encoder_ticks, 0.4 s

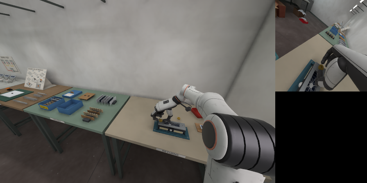R joints 7 16 91 11 97 -134, 574 80 61, -1 4 -100, 3 100 4, 15, tips 24 41 154, 24 93 156, 9 62 105, -14 57 94, -30 56 84. Torso joints 279. Base. Camera 32 170 576, 88 14 -45, 15 -99 0
2127,2225,3088,2168,3147,528,15,24,41,154,24,93,156,9,62,105,-14,57,94,-30,56,84,279,0,0,2048

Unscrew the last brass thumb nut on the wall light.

2114,2045,3304,2324,2742,1012,15,24,40,154,24,92,156,9,62,104,-14,57,94,-30,56,84,279,0,0,2048
